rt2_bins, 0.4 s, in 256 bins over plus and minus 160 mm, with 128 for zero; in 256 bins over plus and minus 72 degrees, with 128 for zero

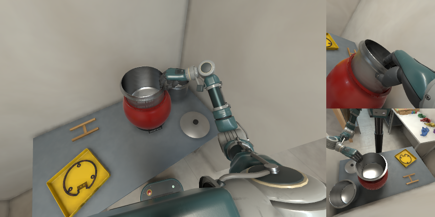R 556 -112 355, 16 47 -87, 27 83 49, 0, tips 17 40 123, 22 55 124, 4 51 125, -12 53 121, -26 64 109. Base. Head -12 56. Camera 125 -19 817, 55 -11 -83, -21 -98 0

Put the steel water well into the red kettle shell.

0 128 127 105 128 128 128 255 128 128 128 128 127 128 127 131 130 128 128 128 128 128 128 128 128 128 128 128
